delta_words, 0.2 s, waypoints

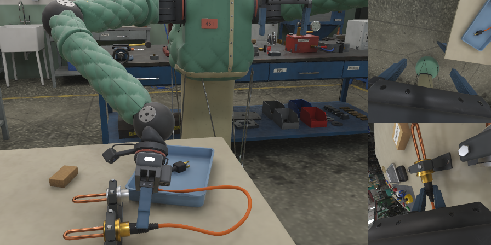R -76 399 530, -6 69 -72, -11 72 69, 19. L 280 96 1001, 0 100 0, -100 0 -8, 110. Camera 1299, 0 35 94, 100 0 0

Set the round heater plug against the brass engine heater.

R left 1 near 1 tipaway 0 open 12 L left 1 tipaway 0
